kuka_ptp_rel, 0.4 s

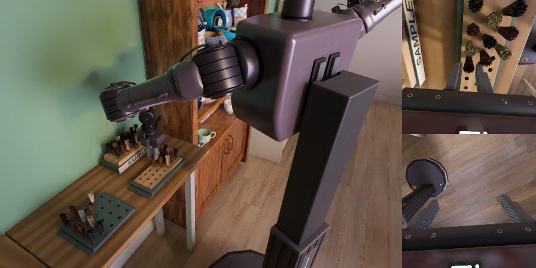R joints 38 141 -50 108 -77 36 76, 192 -590 490, 0 0 -100, 0 -100 0, 110. L joints 61 33 -89 69 -66 -17 55, 504 199 93, 0 0 -100, -92 -39 0, 23. Torso joints 936. Base. Camera -357 597 839, 65 -51 -56, -61 -79 1

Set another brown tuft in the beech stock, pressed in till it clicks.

R: PTP_REL {A1 0.12, A2 0.14, A3 0.05, A4 0.20, A5 -0.05, A6 0.02, A7 0.07}
L: PTP_REL {A1 2.05, A2 9.56, A3 2.87, A4 10.41, A5 -4.87, A6 0.42, A7 1.17}
L: GRIP(29.0)
